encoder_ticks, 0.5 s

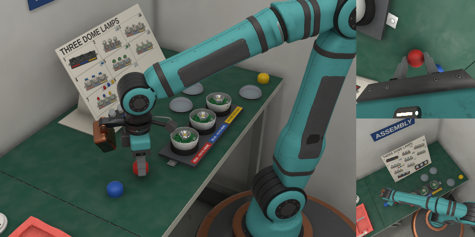R joints -63 -15 127 0 68 4, 252 375 836, 0 0 -100, -86 51 0, 41. Camera -503 890 1612, 63 -54 -57, -65 -76 0
1330,1883,3491,2045,2819,2092,41

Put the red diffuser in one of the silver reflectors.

1399,1785,3470,2045,2938,2023,35
